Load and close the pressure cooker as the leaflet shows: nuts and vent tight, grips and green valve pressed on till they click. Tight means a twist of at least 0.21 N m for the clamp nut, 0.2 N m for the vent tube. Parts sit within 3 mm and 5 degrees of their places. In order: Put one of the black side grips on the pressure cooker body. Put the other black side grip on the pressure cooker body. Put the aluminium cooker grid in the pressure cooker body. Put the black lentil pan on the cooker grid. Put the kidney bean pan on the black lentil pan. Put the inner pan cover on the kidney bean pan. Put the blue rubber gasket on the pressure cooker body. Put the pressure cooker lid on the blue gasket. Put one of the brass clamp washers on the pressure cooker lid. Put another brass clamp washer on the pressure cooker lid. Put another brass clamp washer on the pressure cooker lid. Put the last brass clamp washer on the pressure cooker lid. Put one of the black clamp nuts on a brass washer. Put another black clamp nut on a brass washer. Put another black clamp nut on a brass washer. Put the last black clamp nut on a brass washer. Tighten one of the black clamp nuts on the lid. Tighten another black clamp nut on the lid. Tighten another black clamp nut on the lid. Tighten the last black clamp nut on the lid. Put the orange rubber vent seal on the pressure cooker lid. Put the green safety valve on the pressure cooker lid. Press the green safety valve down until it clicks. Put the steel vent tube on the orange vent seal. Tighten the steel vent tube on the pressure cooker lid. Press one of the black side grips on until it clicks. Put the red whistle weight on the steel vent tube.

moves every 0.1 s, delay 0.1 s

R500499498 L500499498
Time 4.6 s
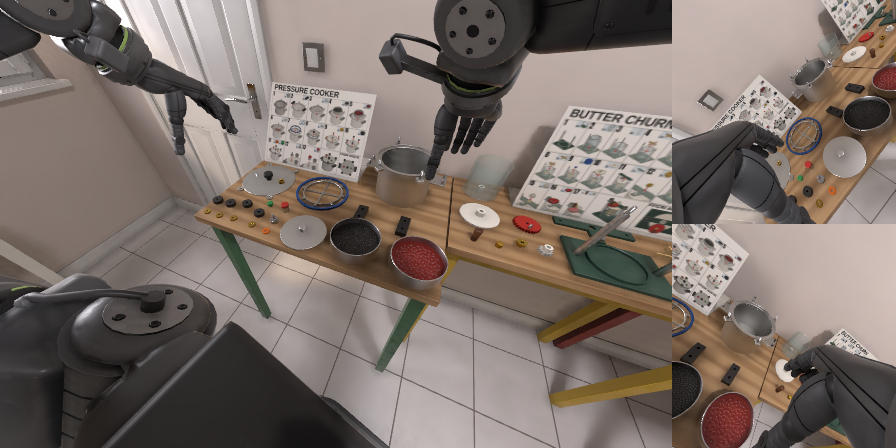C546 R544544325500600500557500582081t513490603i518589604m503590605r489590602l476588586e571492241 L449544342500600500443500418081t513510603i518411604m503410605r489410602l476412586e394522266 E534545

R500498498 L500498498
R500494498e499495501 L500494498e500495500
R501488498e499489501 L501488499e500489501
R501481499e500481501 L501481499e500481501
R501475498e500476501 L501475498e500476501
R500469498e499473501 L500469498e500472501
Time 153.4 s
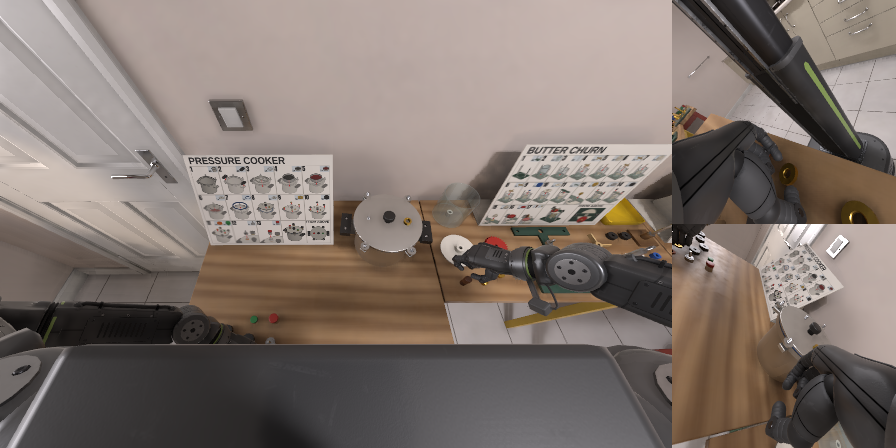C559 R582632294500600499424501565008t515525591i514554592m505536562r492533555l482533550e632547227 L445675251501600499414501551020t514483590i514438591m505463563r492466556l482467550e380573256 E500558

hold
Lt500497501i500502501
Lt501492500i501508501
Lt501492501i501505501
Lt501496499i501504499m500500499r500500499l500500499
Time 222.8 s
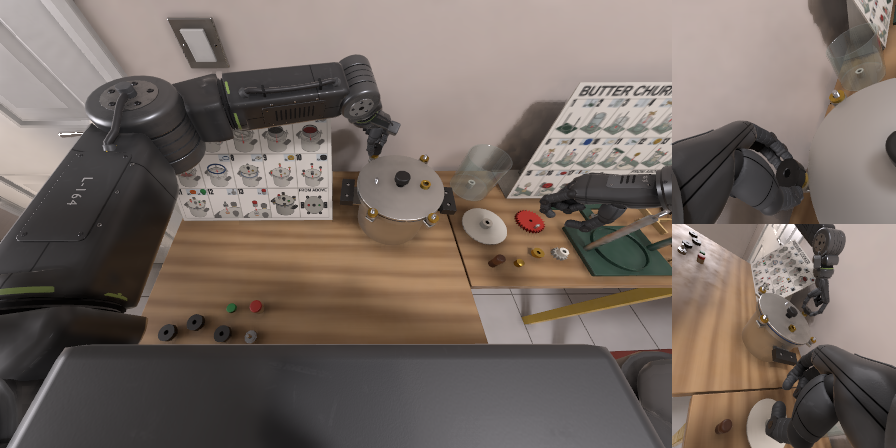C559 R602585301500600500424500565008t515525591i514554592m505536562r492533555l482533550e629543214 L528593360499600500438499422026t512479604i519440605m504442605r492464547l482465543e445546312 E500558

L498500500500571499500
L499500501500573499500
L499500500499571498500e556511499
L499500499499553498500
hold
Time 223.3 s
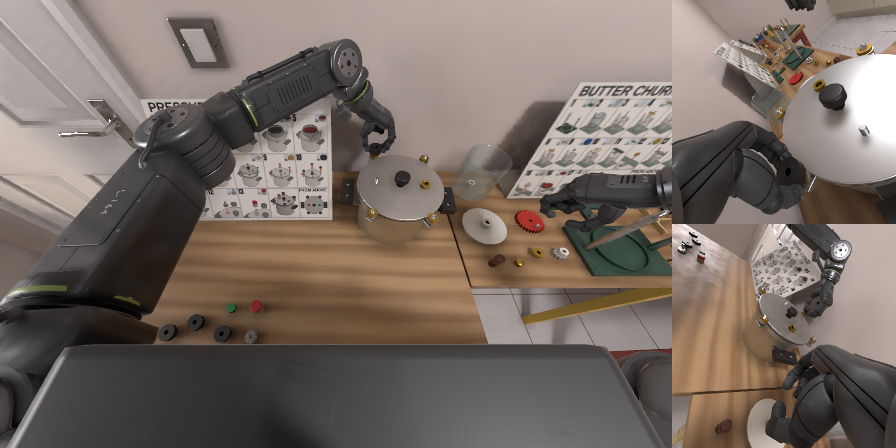C559 R602585301500600500424500565008t515525591i514554592m505536562r492533555l482533550e629543214 L528594361498600500400498504025t514478604i519439605m505442605r492464547l482465543e452555312 E500558

hold
hold
L498500498500501500500
hold
hold
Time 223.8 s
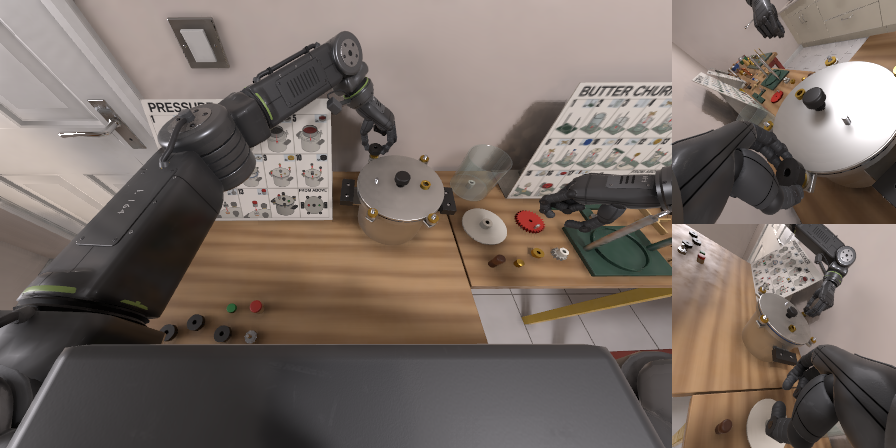C559 R602585301500600500424500565008t515525591i514554592m505536562r492533555l482533550e629543214 L528594361500600500402500522025t513478604i519440605m504442605r492464547l482465543e459554311 E500558

Lt499488496i500509498m501506498
Lt499494498i500505499m500503499
Lt501500500i499500500m499500500
Lt501501500i499499500m499499500
Lt501501500i500498500m500499500
Lt500502500i500498500m500498500
L499499499t500503500i500497500m500498500
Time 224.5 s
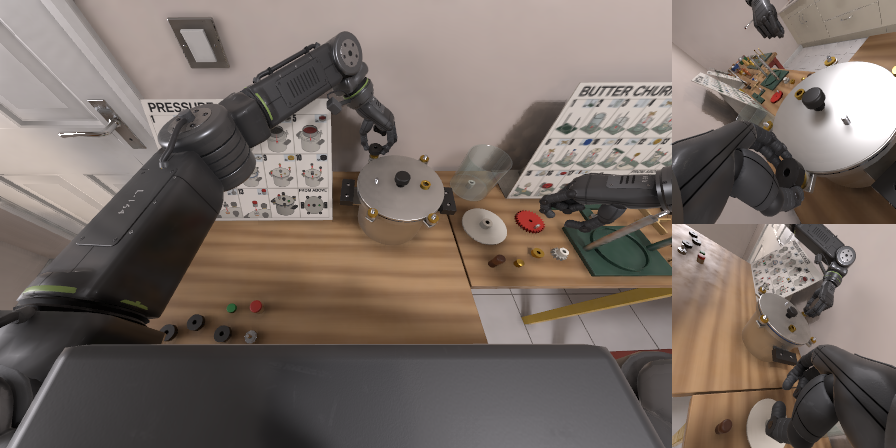C559 R602585301500600500424500565008t515525591i514554592m505536562r492533555l482533550e629543214 L528594361499600500402499522029t513480604i519437605m504439605r492464547l482465543e460554311 E500558

Lt500507500i500494500m501493500r500500502l500501503
Li500496500m501495500r500501503
Lt500505500i501499500r500502506l500501505
hold
L499495498r500500503
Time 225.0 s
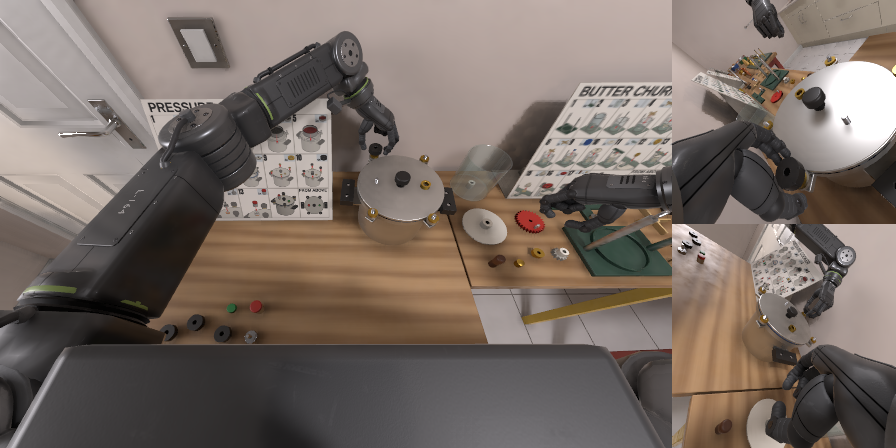C559 R602585301500600500424500565008t515525591i514554592m505536562r492533555l482533550e629543214 L528594361499600500402499522042t513487604i520433605m505434605r492466552l482466547e460554311 E500558

L498486498r500500502l500500501e499488500
L496480495t500501500i500499500m500499500r500500502l501501502e492483502
Re500499501 L492479489e481480502
L485484480m500499500e465484501
L476492469500501500500e450491500
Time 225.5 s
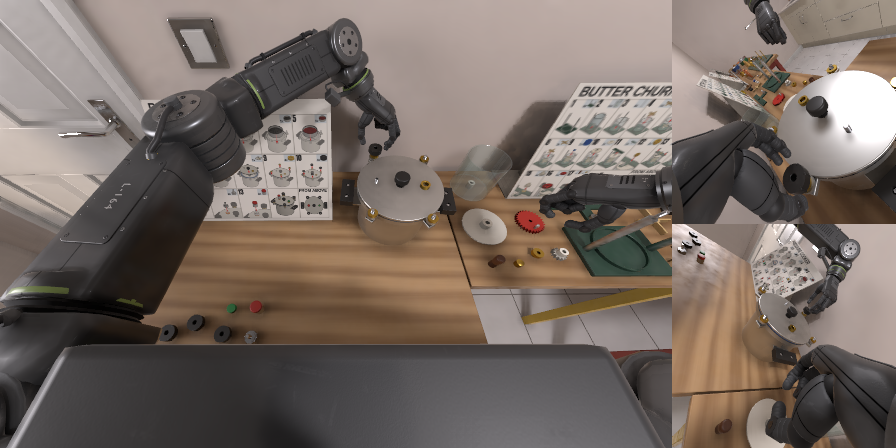C559 R602585301500600500424500565008t515525591i514554592m505536562r492533555l482533550e629543214 L527588359499600500402499522043t513489604i520433605m505433605r492466555l482467550e457550312 E500558

L466501460500502500500e437498496
L457509455499503499500e432504492
L449515453499503499500
L443517454499504500500
L441518454499504500500
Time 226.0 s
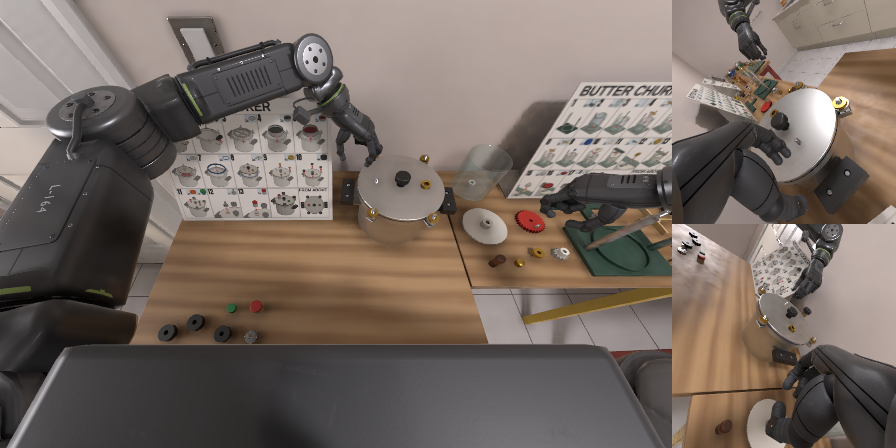C559 R602585301500600500424500565008t515525591i514554592m505536562r492533555l482533550e629542214 L513590344500600501403500524044t513489604i520433605m505432605r492466555l482467550e433548310 E500558

L440519454499505500500e437510472
L440520454499505500500e439510467
L441520453499506500500e442509463
L441520452499506500500e447511460
L442520452498506500500e449508456
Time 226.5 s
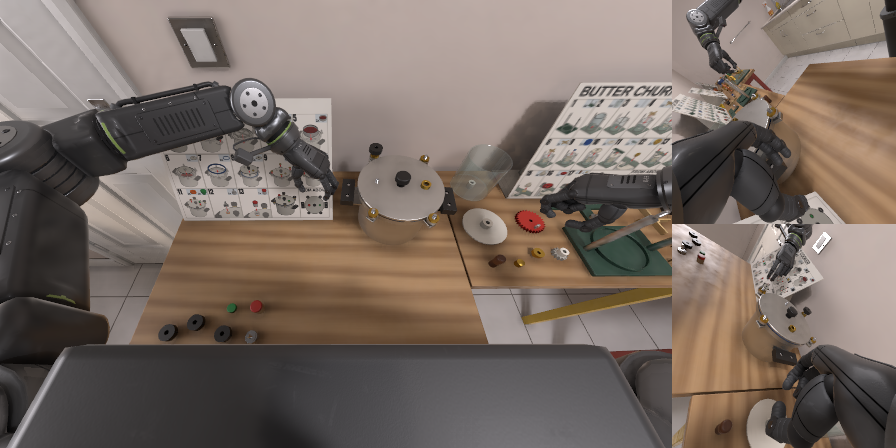C559 R602585301500600500424500565008t515525591i514554592m505536562r492533555l482533550e629542214 L490597327500600501405500530044t513489604i520433605m505432605r492466555l482467550e407552299 E500558

L442519452499506501500
L442518451499506501500
L443516450499506500500
L443515450499506500500
L442515450499506500500
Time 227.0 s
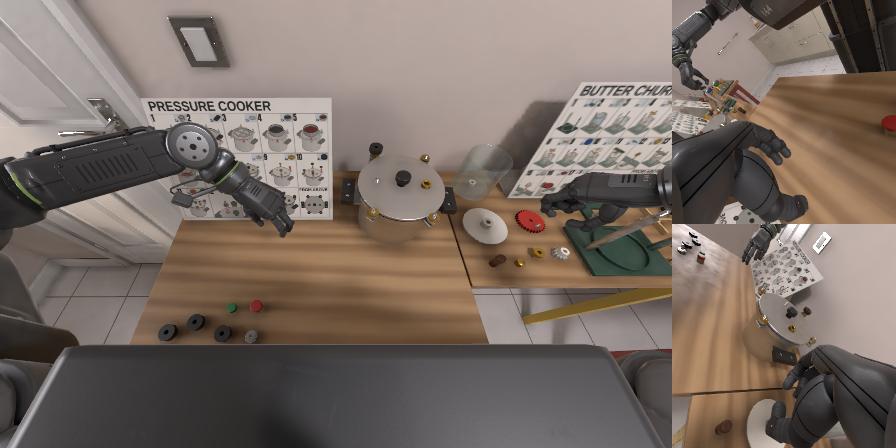C559 R602585301500600500424500565008t515525591i514554592m505536562r492533555l482533550e630542214 L467605308500600501407500538044t513489604i520433605m505432605r492466555l482467550e388554280 E500558

L442514450499506501500
L442512450499506501500
L442511450499506501500
L442510450499506501500
L442510450499505501500
